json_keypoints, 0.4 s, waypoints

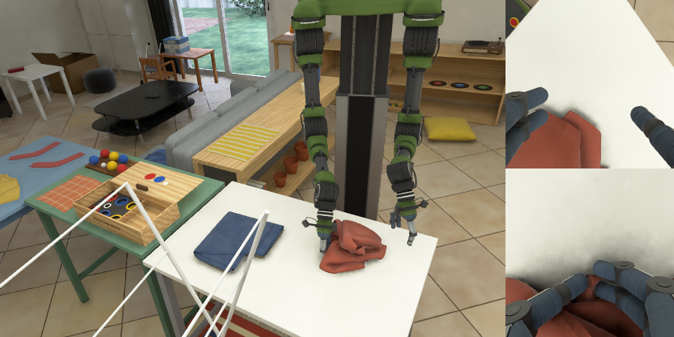R 639 -44 795, 0 0 -100, -100 -5 0, 5, tips 0 -10 142, 12 12 145, -12 11 145. L 557 230 865, 0 0 -100, 86 50 0, 80, tips 0 49 145, 12 -48 146, -12 -48 146. Base. Camera 1729 155 1852, -79 -33 -52, -34 94 -9
{"right": {"points": [638.9, -45.0, 914.6, 651.2, -43.9, 794.6, 626.7, -45.1, 794.6], "thumb": [0.0, -10.1, 141.8], "index": [11.5, 11.6, 144.5], "middle": [-11.5, 11.3, 144.5]}, "left": {"points": [556.9, 229.8, 984.8, 599.7, 255.0, 864.7, 513.4, 204.6, 865.0], "thumb": [0.0, 49.1, 145.4], "index": [11.5, -47.9, 146.2], "middle": [-11.5, -47.9, 146.2]}, "base": [0.0, 0.0, 0.000]}

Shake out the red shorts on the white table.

{"right": {"points": [639.2, -45.2, 911.9, 652.2, -44.1, 791.9, 625.7, -45.4, 792.0], "thumb": [0.0, -11.0, 143.2], "index": [11.5, 10.7, 144.6], "middle": [-11.5, 10.0, 144.7]}, "left": {"points": [557.7, 229.9, 984.4, 600.4, 255.1, 864.2, 514.0, 204.7, 864.6], "index": [11.5, -48.3, 146.2], "middle": [-11.5, -48.3, 146.2]}}
